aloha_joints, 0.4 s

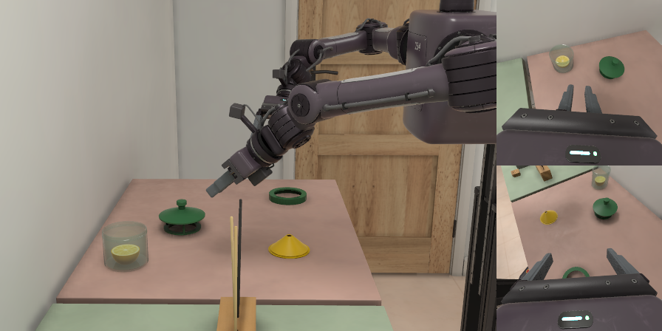R joints 82 82 -88 128 -43 11 -108, 440 -157 1021, 29 65 -71, 91 -41 0, 106. L joints 110 73 -122 119 -30 -15 -78, 566 225 1018, 67 -31 -67, -42 -91 0, 22. Torso joints 754. Base. Camera 495 1379 1406, 1 -96 -28, -100 -1 0
[1.917, 1.278, -2.124, 2.073, -0.517, -0.258, -1.359, 0.20, 1.435, 1.435, -1.543, 2.230, -0.753, 0.189, -1.879, 0.96, 0.754, 0.000, 0.000, 0.000]

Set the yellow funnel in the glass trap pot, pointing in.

[1.916, 1.277, -2.124, 2.072, -0.516, -0.257, -1.359, 0.20, 1.416, 1.107, -1.644, 2.265, -0.650, -0.141, -1.705, 0.96, 0.754, 0.000, 0.000, 0.000]
